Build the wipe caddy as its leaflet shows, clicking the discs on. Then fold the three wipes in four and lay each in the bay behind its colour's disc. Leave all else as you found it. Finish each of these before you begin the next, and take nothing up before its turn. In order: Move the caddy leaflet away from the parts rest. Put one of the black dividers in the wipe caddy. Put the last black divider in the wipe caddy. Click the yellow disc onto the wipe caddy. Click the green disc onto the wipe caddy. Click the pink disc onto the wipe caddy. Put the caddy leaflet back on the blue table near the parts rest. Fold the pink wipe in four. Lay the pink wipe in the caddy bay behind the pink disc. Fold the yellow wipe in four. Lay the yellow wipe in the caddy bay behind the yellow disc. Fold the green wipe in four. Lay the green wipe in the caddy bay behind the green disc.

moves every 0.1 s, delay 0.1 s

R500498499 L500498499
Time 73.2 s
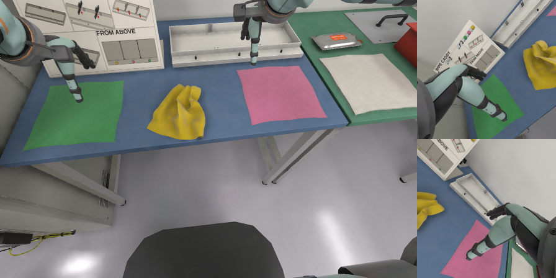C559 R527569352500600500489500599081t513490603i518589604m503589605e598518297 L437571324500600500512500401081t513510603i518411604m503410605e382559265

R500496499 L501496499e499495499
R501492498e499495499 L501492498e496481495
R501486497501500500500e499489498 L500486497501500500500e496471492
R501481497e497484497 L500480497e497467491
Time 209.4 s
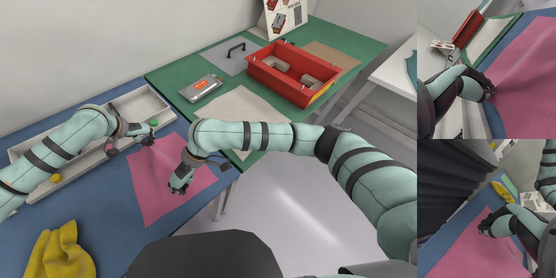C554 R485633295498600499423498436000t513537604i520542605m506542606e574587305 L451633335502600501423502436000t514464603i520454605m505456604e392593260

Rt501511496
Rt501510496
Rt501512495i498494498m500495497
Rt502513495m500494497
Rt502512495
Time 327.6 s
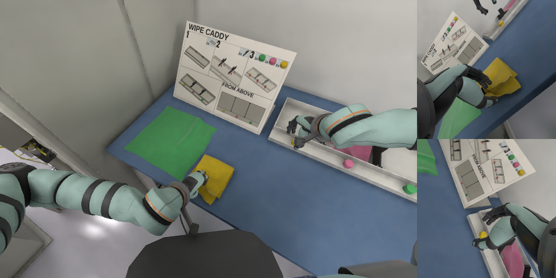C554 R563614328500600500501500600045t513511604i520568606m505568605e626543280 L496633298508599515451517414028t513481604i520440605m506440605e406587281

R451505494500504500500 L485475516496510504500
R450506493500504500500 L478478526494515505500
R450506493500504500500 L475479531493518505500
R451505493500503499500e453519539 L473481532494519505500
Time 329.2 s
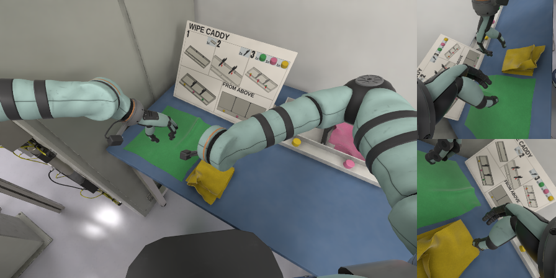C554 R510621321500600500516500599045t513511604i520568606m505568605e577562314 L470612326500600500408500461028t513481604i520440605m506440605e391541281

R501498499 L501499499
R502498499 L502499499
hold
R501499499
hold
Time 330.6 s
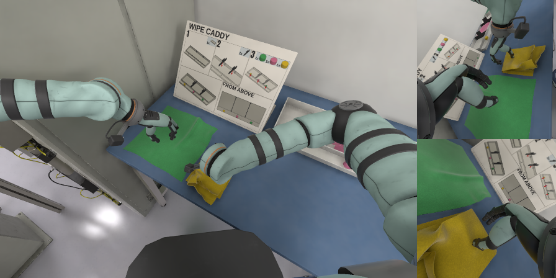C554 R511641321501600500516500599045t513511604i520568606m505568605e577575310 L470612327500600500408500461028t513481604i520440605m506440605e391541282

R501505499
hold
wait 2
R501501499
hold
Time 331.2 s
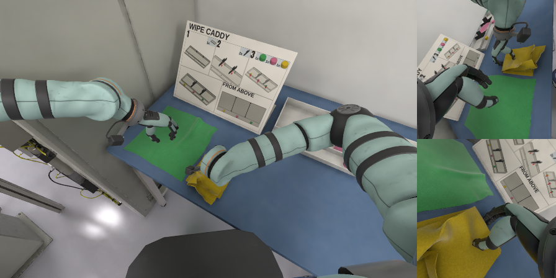C554 R511642321500600500516500599044t513511604i520568606m505568605e577576310 L470612327500600500408500461028t513481604i520440605m506440605e392541282

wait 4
R501501499
hold
hold
Rt500506500i500494500m500495500
R500501498t500511500i500489500m500489500
R500501497t500512500i500488500m500488500
R501502497t501511500i500487500m500488500
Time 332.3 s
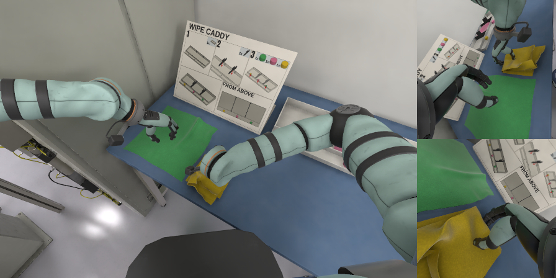C554 R510642321500600499516501599030t512515605i520558606m505558605e577577310 L470612327500600500408500461028t513481604i520440605m506440605e392541282

R501502498t501500500i500493500m500491500
R501502498t501512497i499494498m500495498
R501501498t503525493i498489496m499491496
R501501498t504533489i498486494m499489494
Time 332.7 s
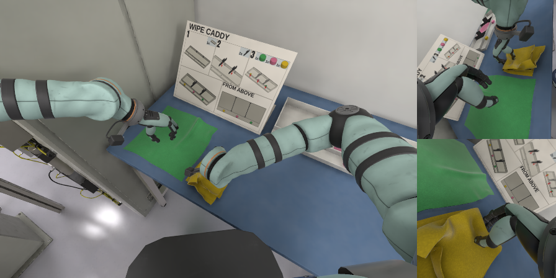C554 R510642320500600500516500599007t513528602i519547604m505549603e577577310 L470612327500600500408500461028t513481604i520440605m506440605e392541282

R500501498t503526491
R500500496t502517493i498490497m500492497
R500500495t502517493i498489496m500492497
R500501495t502517492i497487495m500491496
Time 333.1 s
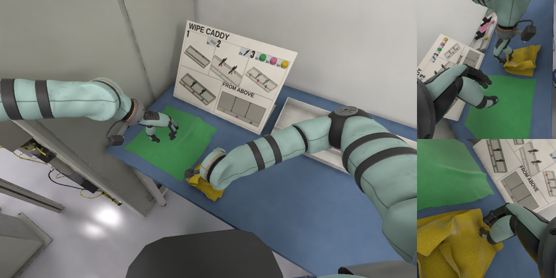C554 R510643319500600500517500599000t514534601i520548604m505547603e576577309 L470612327500600500408500461028t513481604i520440605m506440605e391541282

Rt502518492i498486495m499490496
R499502495t502518491i497485495
hold
Rt501517492i497486495
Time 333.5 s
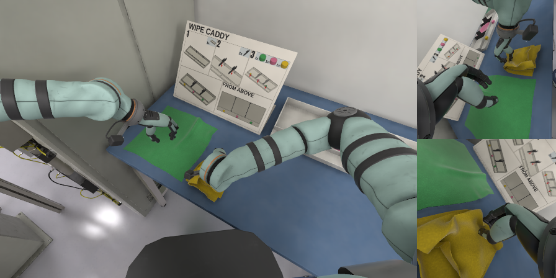C554 R510643319500600501517499599000t514534602i519547605m505546603e576578309 L470612327500600500408500461028t513481604i520440605m506440605e391541282

Rt501515494i498487495m500491496
R500502496t501513495i498488496m500492497
Rt501511497i498490497m500493498
Rt500509497m499494498
Rt500506498i499492497m499495498
Rt500504499i499493498m500496499
Rt499501500i499494498m500497499
Rt499500501i499495499m500498500
Rt499499501
Rt499500500
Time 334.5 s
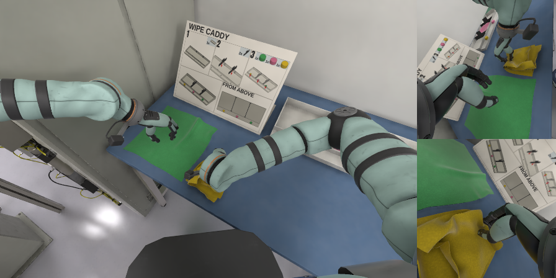C554 R510642319500600501517499599001t514533603i520547606m505545605e576578309 L470612327500600500408500461028t513481604i520440605m506440605e391541282

R499502497t500505499i499492498m500495498
Rt500510496i498489496m500493496
R500500497t501512496m500492496
R500499496t501513495i497489496m499492496
R499495497
R499490498
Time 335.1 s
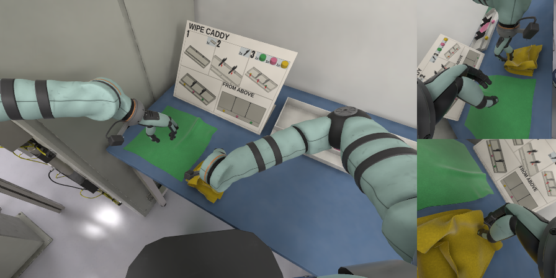C554 R510642318500600500517500599000t514533603i520546606m505545605e576577309 L470612327500600500408500461028t513481604i520440605m506440605e391541282

R500484499
R501480499i498489496
R501482499m500492496
R500486499
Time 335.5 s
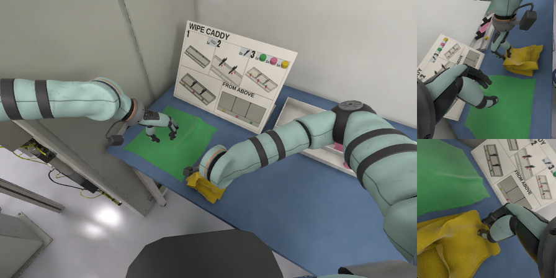C554 R510635318500600500516500599000t514532604i521545606m505545605e577573311 L470612327500600500408500461028t513481604i520440605m506440605e391541282

R500492499
Rt500514495
hold
hold
R502485501i496489496
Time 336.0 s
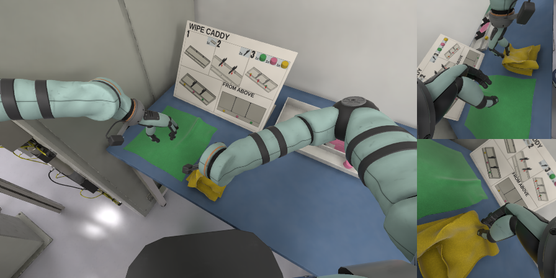C554 R510633318500600500516500599000t514532604i521545606m506545605e577572311 L470612327500600500408500461028t513481604i520440605m506440605e392541282

R504470504m498491496
R509460508
R514455510
R524457513t501515494
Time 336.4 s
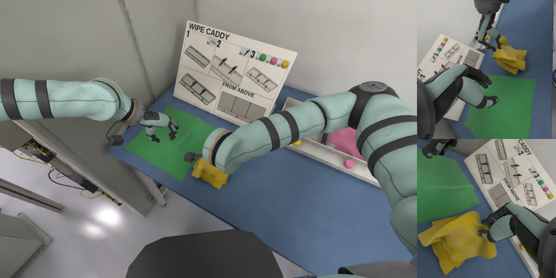C554 R514617321500600500516500599000t513532604i520545606m504544606e582560313 L470612327500600500408500461028t513481604i520440605m506440605e392541282

R534463516
R539469518
R542473519
R544476519501500499500
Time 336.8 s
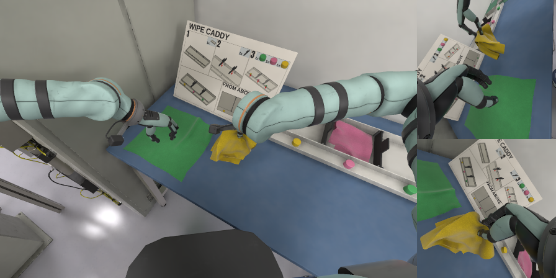C554 R530603330500600500516500599000t513532604i520545606m504544606e601550305 L470612327500600500408500461028t513481604i520440605m506440605e391541282

R545480519
R546485519502500499500
R547489519503500498500
R548493519503501497500
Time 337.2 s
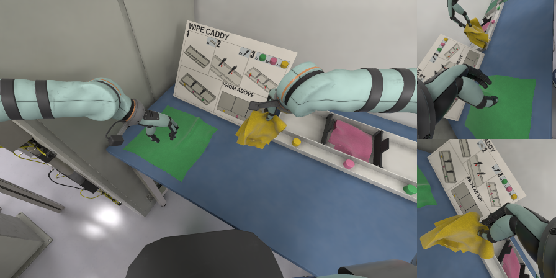C554 R553596340502600503516496599000t513532604i520545606m504544606e617544291 L470612327500600500408500461028t513481604i520440605m506440605e391541282

R548496519504501498500
R548498518504500498500
R548499518504500498500
R548498518504500498500
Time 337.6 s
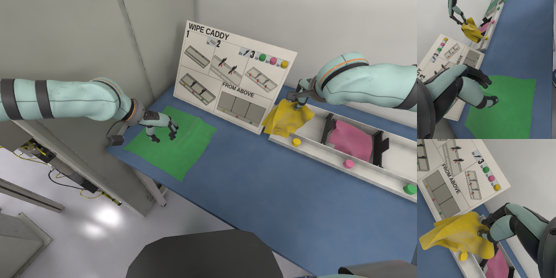C554 R575596349505600509516491598000t513532604i520545606m504544606e626541278 L470612327500600500408500461028t513481604i520440605m506440605e391541282

R546500517504500497500
R537509515503501498500
R527518513502501499500
R515524510
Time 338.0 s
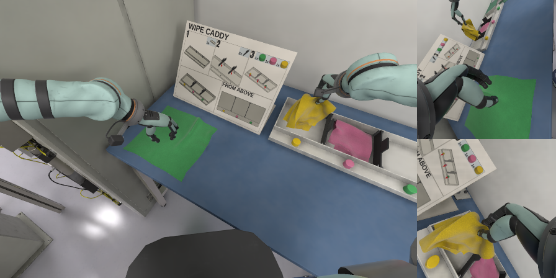C554 R589600356507599512516487598000t513532604i520545606m504544606e629540273 L470612327500600500408500461028t513481604i520440605m506440605e391541282

R507528507
R504529508
R505527510502500499500
R507526512505500497500e496517509
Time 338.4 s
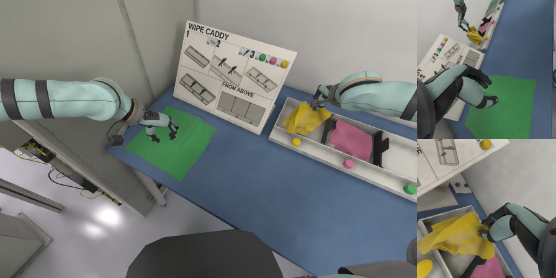C554 R593615361508599514516485598000t513532604i520545606m504544606e628548276 L470612327500600500408500461028t513481604i520440605m506440605e391541282

R508525514507500496500
R508523515508500495500
R508522515509500495500
R509522515509500496500
